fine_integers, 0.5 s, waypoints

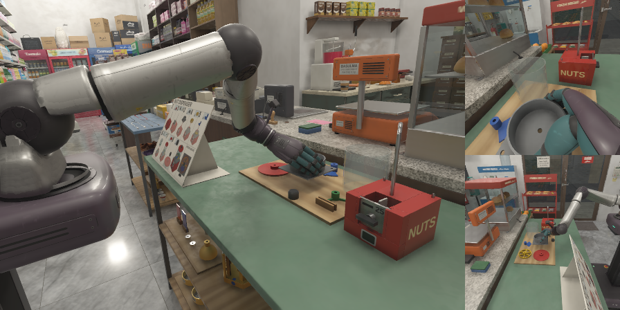R 722 96 85, 68 4 -73, 7 -100 0, 96, tips 16 -14 121, 21 108 123, 4 106 125, -12 107 121, -27 98 106. Base. Camera 128 -511 391, 45 84 -31, 87 -50 -7
72247,9638,8518,-29000,-973,-11508,9600,1584,-1431,12140,2067,10769,12256,362,10555,12504,-1249,10676,12112,-2726,9778,10566,0,0,0

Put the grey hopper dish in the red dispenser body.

72343,9561,10831,-29010,-852,-11544,9159,1294,258,12436,2114,9723,12503,407,9590,12607,-1207,10113,12233,-2798,10097,10359,-42,1,0
